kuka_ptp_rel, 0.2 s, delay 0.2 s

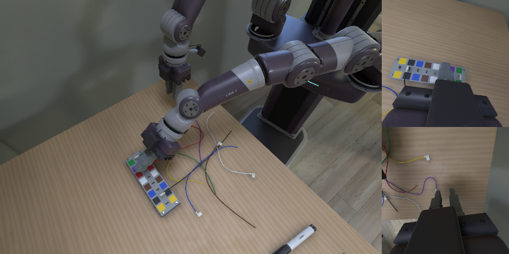R joints 9 24 14 99 0 36 -3, 486 -254 872, 14 -2 -99, -10 -100 0, 22. L joints -31 79 -1 30 -33 28 43, 729 -143 853, 75 -15 -64, -19 -98 1, 0. Torso joints 591. Camera 812 126 1423, -40 -37 -84, -67 74 -1

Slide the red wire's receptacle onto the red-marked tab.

R: PTP_REL {A1 -0.01, A2 -0.12, A3 0.01, A4 0.12, A5 -0.02, A6 -0.04, A7 0.03}
L: PTP_REL {A1 -0.06, A2 -2.61, A3 1.45, A4 1.64, A5 -1.61, A6 -1.36, A7 1.49}
